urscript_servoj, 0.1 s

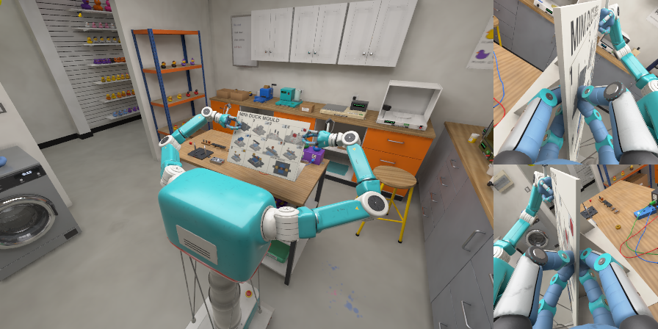R joints 72 68 -32 89 -37 62 -61, 506 -184 385, 13 97 -20, 26 -23 -94, 0, tips 0 -9 119, 5 0 123, 0 5 124, -11 0 120. L joints 72 70 -34 89 -34 62 -63, 503 190 380, 13 -97 -21, -25 -24 94, 0, tips 0 9 119, 5 0 123, 0 -4 124, -11 0 120. Torso joints 411. Base. Camera -450 -413 806, 74 43 -52, 50 -86 -1
servoj([1.2494, 1.1824, -0.5624, 1.5452, -0.6378, 1.0746, -1.0686]) # right
rq_move(254) # right
set_thumb([0.000, -0.009, 0.119]) # right
set_index([0.005, 0.000, 0.123]) # right
set_middle([0.000, 0.005, 0.124]) # right
set_ring([-0.011, 0.000, 0.120]) # right
servoj([1.2507, 1.2156, -0.5936, 1.5522, -0.5980, 1.0739, -1.0961]) # left
rq_move(254) # left
set_thumb([0.000, 0.009, 0.119]) # left
set_index([0.005, 0.000, 0.123]) # left
set_middle([0.000, -0.004, 0.124]) # left
set_ring([-0.011, 0.000, 0.120]) # left
set_torso([0.411])
set_base([0.000, 0.000, 0.0000])

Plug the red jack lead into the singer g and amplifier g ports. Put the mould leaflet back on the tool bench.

servoj([1.2522, 1.1861, -0.5651, 1.5462, -0.6419, 1.0729, -1.0635]) # right
rq_move(255) # right
set_thumb([-0.001, 0.002, 0.113]) # right
set_index([-0.036, 0.003, 0.068]) # right
set_middle([-0.001, -0.038, 0.063]) # right
set_ring([0.024, 0.005, 0.086]) # right
servoj([1.2541, 1.2153, -0.5990, 1.5522, -0.6043, 1.0698, -1.0902]) # left
rq_move(255) # left
set_thumb([-0.001, -0.002, 0.113]) # left
set_index([-0.035, -0.003, 0.069]) # left
set_middle([-0.001, 0.039, 0.059]) # left
set_ring([0.024, -0.007, 0.087]) # left
set_base([0.008, 0.000, -0.0062])
